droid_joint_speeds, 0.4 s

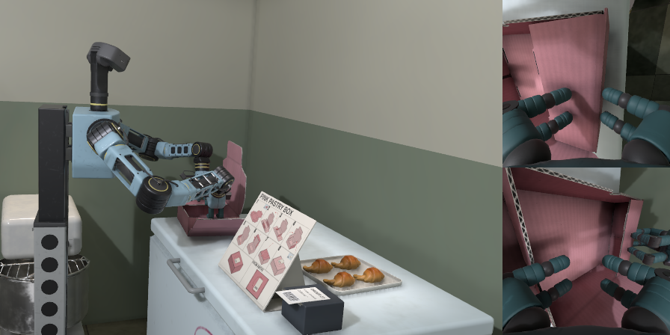R joints 39 48 -47 101 94 -69 -56, 468 -101 79, 2 69 -72, -1 72 69, 37, tips 18 -27 111, 19 27 111, -19 27 111, -19 -27 111. L joints 57 34 -64 100 72 -87 -33, 465 72 66, 0 -26 -97, 1 97 -26, 35, tips 19 27 111, 19 -25 110, -19 -26 110, -19 27 111. Torso joints 738. Base. Camera 27 -2091 612, 28 95 -17, 96 -27 6

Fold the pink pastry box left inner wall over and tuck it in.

[0.00, 0.00, 0.00, 0.00, 0.00, 0.00, 0.00, 0.66, 0.000, 0.000, 0.000, 0.000, 0.000, 0.000, 0.000, 0.000, 0.000, 0.000, 0.003, 0.000, 0.02, -0.06, -0.07, -0.04, -0.09, -0.04, 0.04, 0.72, 0.000, -0.006, -0.005, 0.000, 0.013, -0.005, 0.000, 0.014, -0.003, 0.000, -0.007, -0.005, 0.000, 0.000, 0.000, 0.000]
